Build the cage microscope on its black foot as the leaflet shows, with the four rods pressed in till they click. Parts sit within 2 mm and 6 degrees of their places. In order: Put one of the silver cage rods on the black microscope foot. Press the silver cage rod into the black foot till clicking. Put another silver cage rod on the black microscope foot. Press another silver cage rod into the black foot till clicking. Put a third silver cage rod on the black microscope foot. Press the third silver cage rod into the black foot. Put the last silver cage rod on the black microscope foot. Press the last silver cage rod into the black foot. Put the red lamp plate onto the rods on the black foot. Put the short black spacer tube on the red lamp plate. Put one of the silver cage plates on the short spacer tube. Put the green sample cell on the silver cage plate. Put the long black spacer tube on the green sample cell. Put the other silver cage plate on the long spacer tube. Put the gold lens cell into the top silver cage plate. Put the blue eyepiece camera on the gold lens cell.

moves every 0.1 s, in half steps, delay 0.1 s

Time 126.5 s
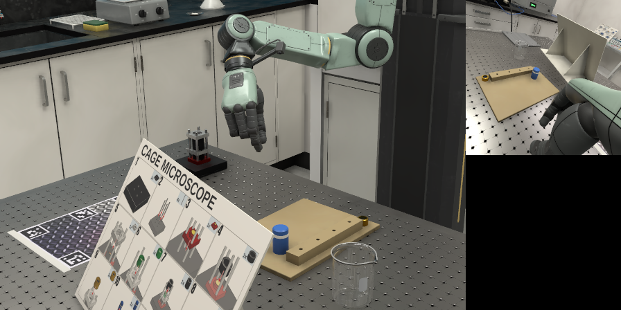C521 R511632622524597495479500402015t519532648i520580650m508553589r487548580e580592680

R567520432497468508500
R566522433497468508500
R566524433497468508500
R566524433497466508500
R566524433496466510500
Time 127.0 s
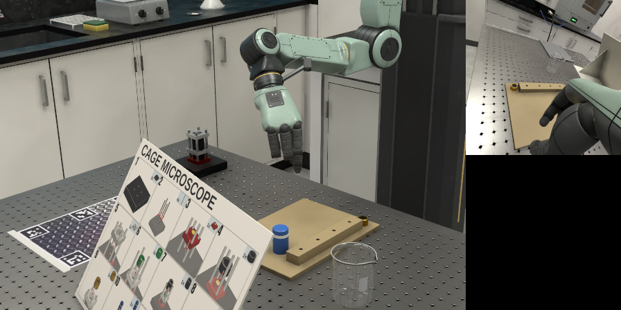C521 R530638603516599502511500401015t519532648i520580650m508553589r487548580e583592679

R566524433494468508500
R566524433494468508500
R566526433494468508500
R566528436493468507500
R560528439491470506500
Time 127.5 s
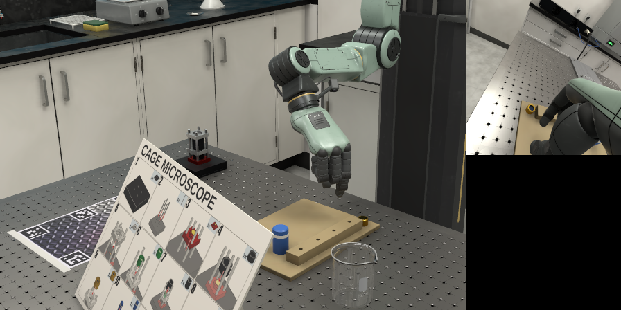C521 R548645585505600503542500409015t519532648i520580650m508553589r487548580e583592674

R549524450493476504500
R534518466494482503500
R519510482496490501500
R504504493
hold
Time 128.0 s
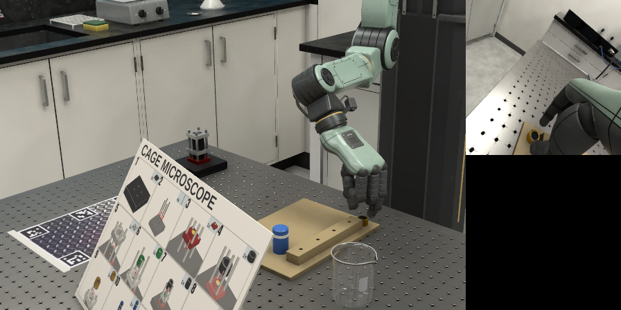C521 R560650574501600499560499420015t519532648i520580650m508553589r487548580e581591669

hold
hold
R501508499t500497500i500502500
R501516499
R500520500
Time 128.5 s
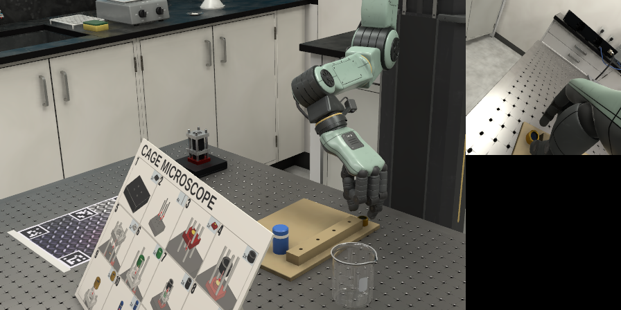C521 R560651573501600499560498420015t519532648i520581650m508553589r487548580e581591669

R500520500
R500512500
R500506500
hold
hold
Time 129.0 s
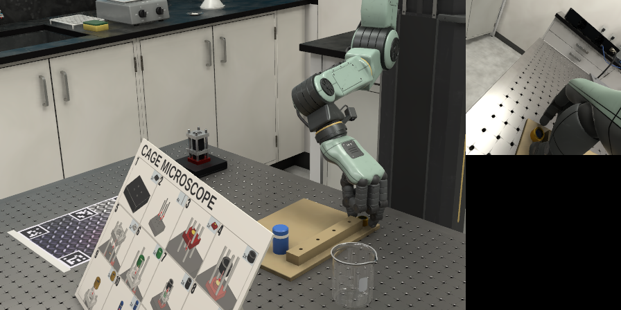C521 R560655573501600499560498420019t519530649i520582650m508553590r487548580e581591668

hold
Rt500504500i500496500
Rt500505500i500495500
Rt500505500i500495500
Rt500504500i500494500
Rt500504500i501494500
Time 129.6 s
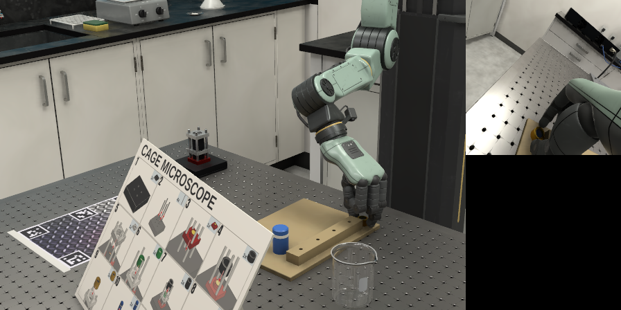C521 R560655573501600499560498420011t519534649i520577650m508553590r487548580e581591668

Ri501494500
Rt500500499i500498500
Rt501504499i501495498m500500498r500500498
R500498500t501505499m500499496r500500496
R500494500t501507499i501494498
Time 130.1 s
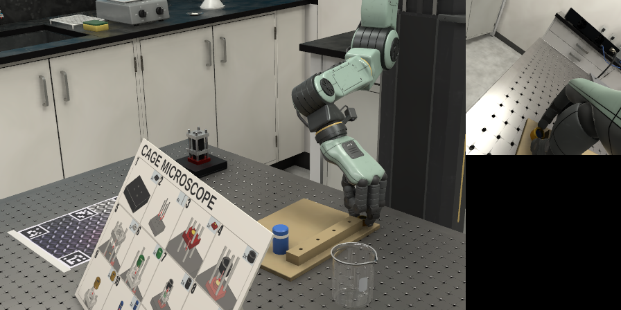C521 R560655573501600499560498420008t519535648i521573650m508553589r487548579e581591668

R496474504500502500500i500495499m500500496r500500496
R489442511500504500500t500506499m500500496r500500497
R477426525500512500500t500505499m500500496r500500497
R460428542500520500500
R446440556500526500500t501505499m500501497r500501498
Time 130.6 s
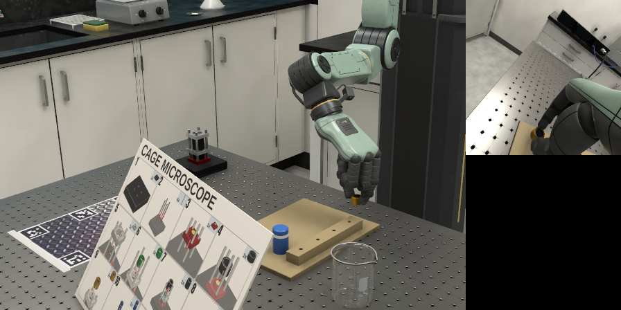C521 R556643577501600498554498416007t519536649i521573650m508552582r487548573e582591671

R437454564503532500500
R433466568503534500500
R431474570503534500500
R431480573503534500500
R428484573501534501500
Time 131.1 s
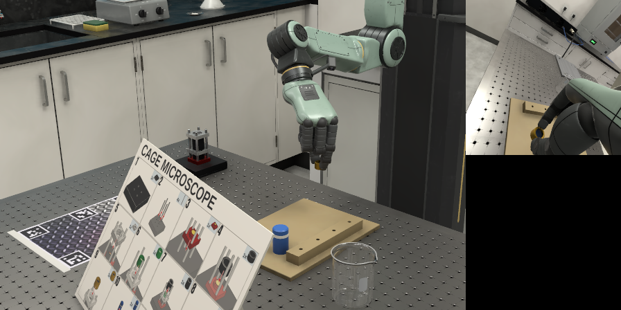C521 R538631595501600498527498404008t519536649i521573650m508553580r487549572e587592680

R428488573501536501500
R428492573503536500500
R430494574503536500500
R430496574501536501500
R428498573501534501500
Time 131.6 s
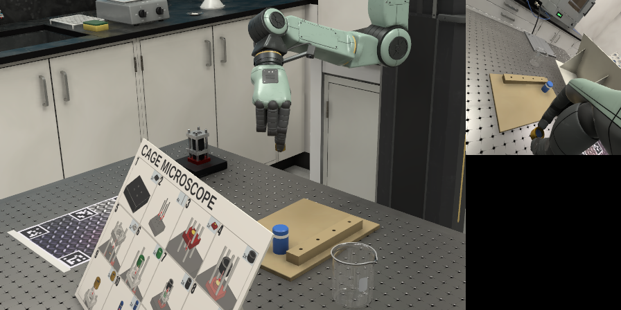C521 R518628615500600497493497400008t519536649i521573650m508553580r487549572e590592683

R428500573503534500500
R428502573504536501500
R428502573504536501500
R428502573501536501500
R427502574501536501500
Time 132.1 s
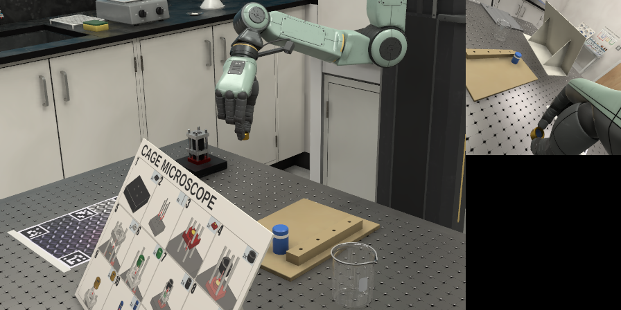C521 R498628635500600498461498408008t519536649i521573650m508553580r487549572e588592683

R427504574503536500500
R428504573503536500500
R433504568501534501500
R440504561501530501500
R450504552503526503500
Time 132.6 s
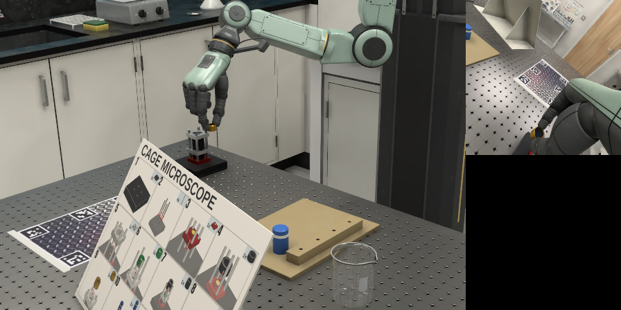C521 R479629654500600497433498426008t519536649i521573650m508553580r487549572e581592683

R461504541503520503500
R474502525501512501500
R489500511
hold
hold
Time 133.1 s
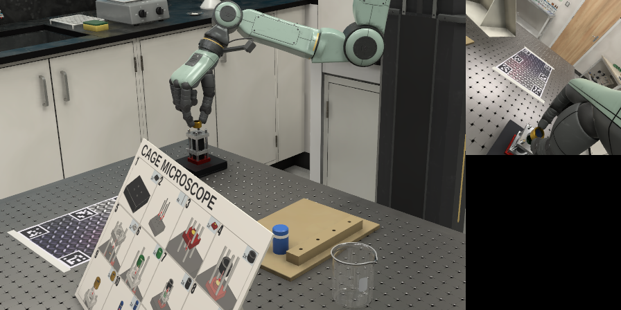C521 R472630662499600498424498434008t519536649i521573650m508553580r487549572e576591684

hold
R500502500500502500500
R499506501
R499516501
R499524501
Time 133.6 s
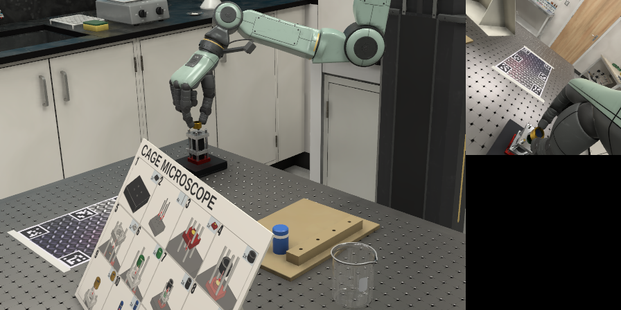C521 R472631662499600499424498435008t519536649i521573650m508553580r487549572e576592683

R500520500
R500510500
R500504500
hold
hold
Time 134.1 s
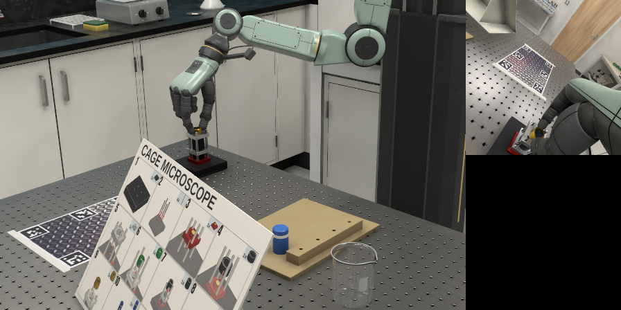C521 R472634662499600498424498435008t520536649i521573650m508553580r487549572e577592683

hold
Rt500503499i500498499
Rt500499500i500499500
Ri500501500
hold
Rt500499500i500501500
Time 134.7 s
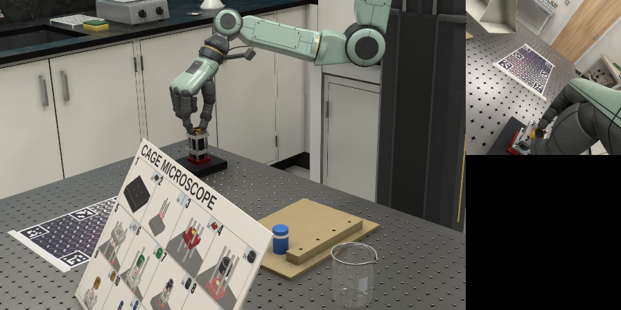C521 R472635662499600498424498435010t519534649i521574651m508553580r487549572e577592683

Ri500502500
Rt500495500i499505500m500500501
Rt500496500i499506500m500499504r500499504
Rt500498500m500499506r500499506
Rt500501500m500499506r500499506
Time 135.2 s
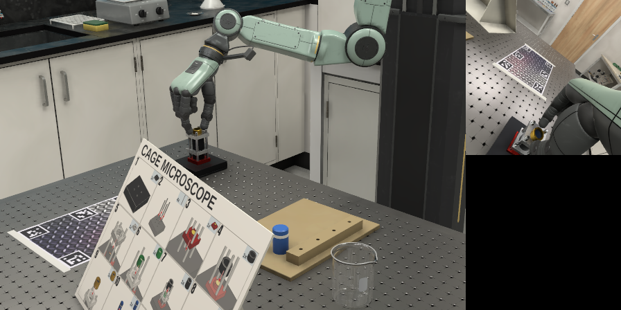C521 R472635662499600499424498435016t519531649i520578650m508553581r487549573e577592683

R501492499m500499504r500500504
R503476497m500500503
R507464482t500501500m500501503
R518456452r500500501
R526464427
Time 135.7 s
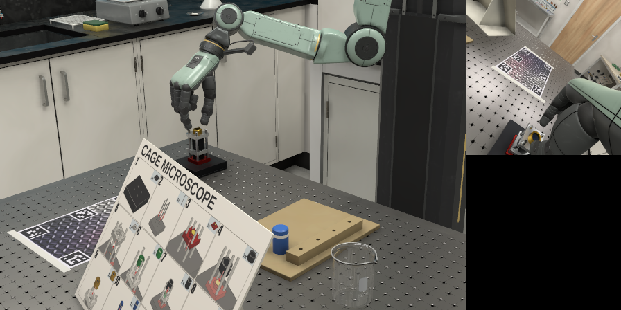C521 R472630660498600498424498435016t519532649i520581651m508552588r487548579e577592683

R535482413
R538496407
R537504406
R535508407
R535512407
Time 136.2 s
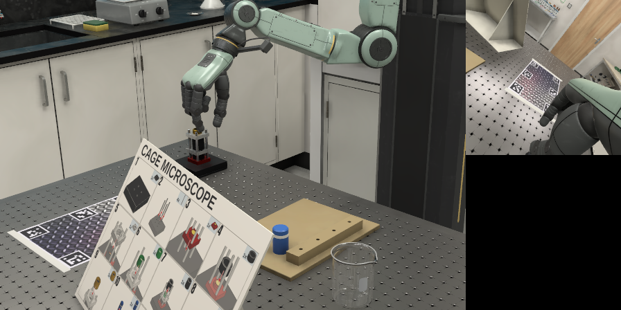C521 R482625637499600499424498435015t519532649i520581651m508553590r487548580e582592681

R535514407
R535516407
R535518407
R536518409
R536518409
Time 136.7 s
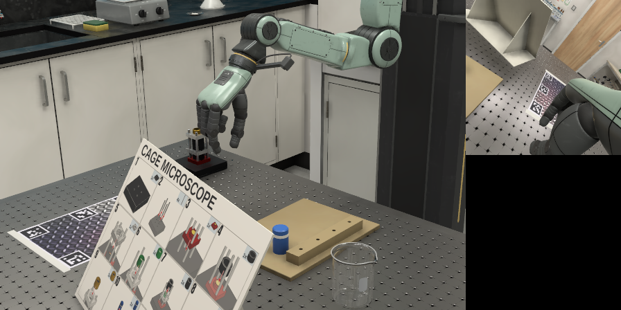C521 R492630611499600499424499435015t519532649i520581651m508553590r487548580e583592679

R535518407
R535518407497500503500
R536518409
R536520409
R534518408
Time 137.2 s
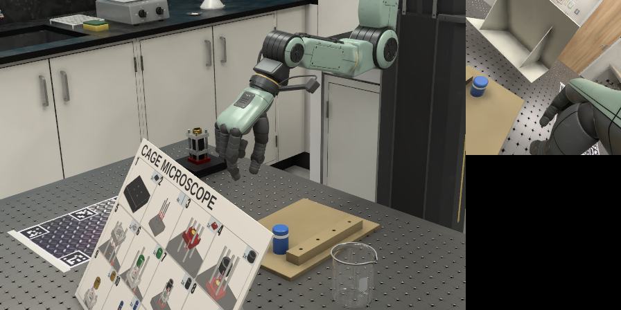C521 R502635585497600499424497435015t519532649i520581651m508553590r487548580e580591672

R535518407
R535518407
R534514414
R531510423
R525510437
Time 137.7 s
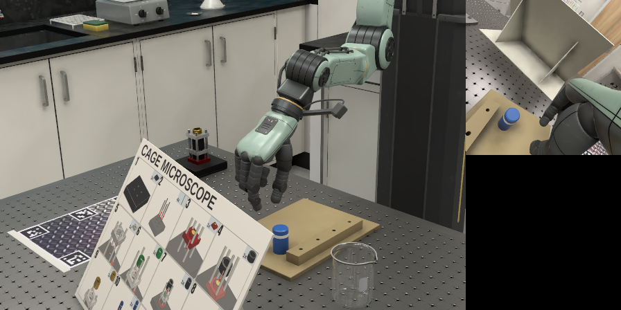C521 R512640560497600499424497435015t519532649i520581651m508553590r487548580e576588658

R519506451
R512504469
R504502487
hold
hold
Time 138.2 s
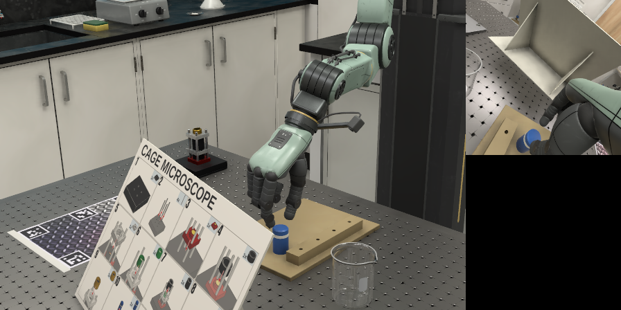C521 R516642548497600499424497435015t519532649i520581651m508553590r487548580e574586650

hold
R499508501t500497500i500502500
R499518501t500494500i499505500
R499524501t500494500i499506500
R500526500
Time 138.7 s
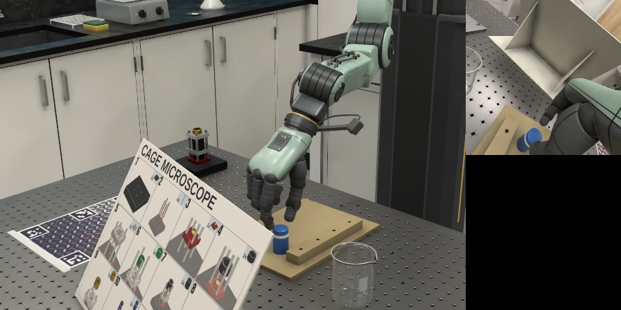C521 R516644548497600498424497435019t519530649i520583651m508553590r487548580e574586650

R500518500
R500510500
hold
hold
hold
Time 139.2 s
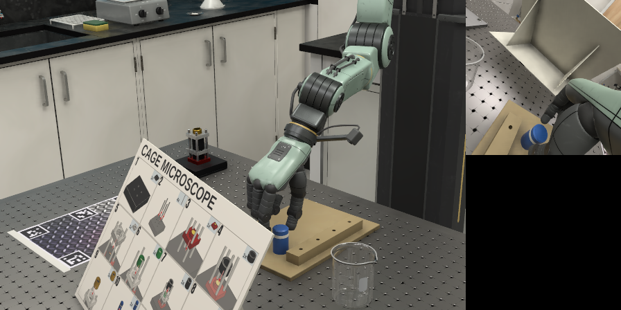C521 R516648548497600498424497435025t519526649i519587651m508553590r487548580e574586650

Rt501506500i501494500
Rt500507500i501492500
Rt500507500i501492500
Rt500505500i501493500
Rt500501500i501493500
Rt500503499i500495499
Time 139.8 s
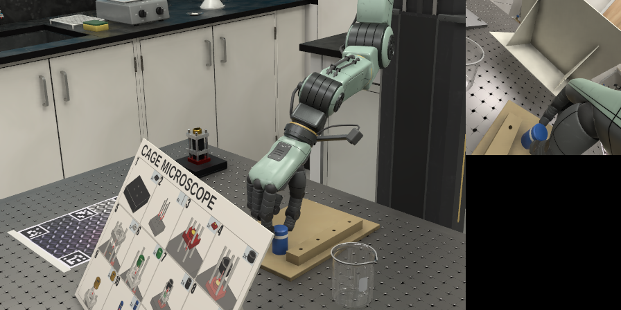C521 R516648548497600498424497435014t519532649i521579651m508553590r487548580e574586650

Rt501507498i501492497m500500497r500500497
R501500501500498500500t501510497m500499496r500500496
R500498500t501511498i501492498
R500492500m500500496r500500496
R496484513t501509498i501491498m500500496
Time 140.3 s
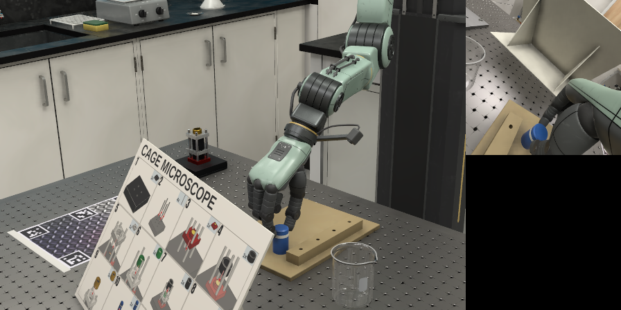C521 R516648548497600498424497435013t519533648i521577650m508552586r487548576e574586650

R487474532m500500496r500500497
R478468558m500500496r500501497
R471468579
R466472592m500500496r500501497
R463474594
